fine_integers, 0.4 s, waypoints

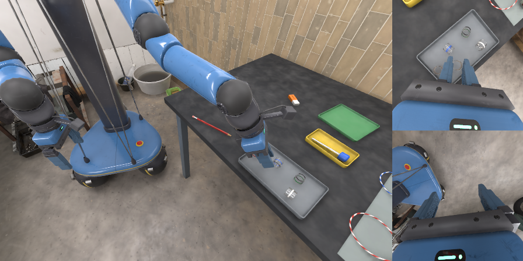R 459 25 13, 1 1 -100, 99 -13 1, 94. L 653 592 62, 25 48 -84, 89 -46 0, 24. Base. Camera 884 334 484, -66 16 -73, 23 97 0
45877,2462,1338,23653,20659,257,9400,65267,59194,6225,-23576,-14366,-6994,2432,0,0,0

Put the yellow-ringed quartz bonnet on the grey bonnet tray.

45872,2461,1320,23653,20660,259,9400,65330,59205,4819,-23509,-14384,-7011,2173,13,13,1
